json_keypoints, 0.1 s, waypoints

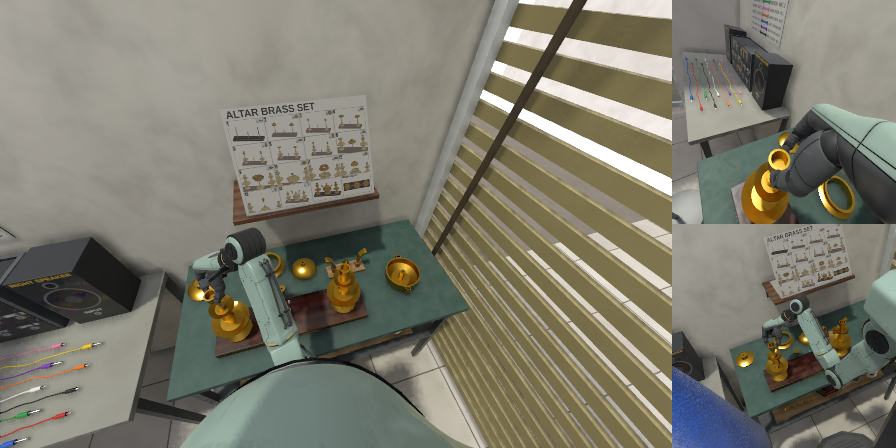R 506 264 303, -23 25 -94, 73 68 0, 17, tips 19 30 149, 20 77 150, 9 54 76, -13 52 68. Base. Head -12 46. Camera 109 -17 937, 67 -15 -72, -21 -98 0
{"arm": {"points": [533.8, 234.2, 415.8, 492.8, 251.1, 302.8, 519.8, 276.1, 302.7], "thumb": [19.0, 29.9, 148.6], "index": [20.5, 77.4, 150.2], "middle": [8.5, 54.1, 75.7], "ring": [-13.3, 51.8, 67.5]}, "base": [0.0, 0.0, 0.000], "head": [-0.215, 0.810]}

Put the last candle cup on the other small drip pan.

{"arm": {"points": [534.8, 233.7, 412.9, 499.3, 256.6, 300.1, 514.8, 270.9, 300.1], "thumb": [21.3, 49.6, 143.8], "index": [23.3, 59.0, 144.7], "middle": [8.5, 53.3, 76.3]}, "base": [0.2, 0.0, 0.001]}
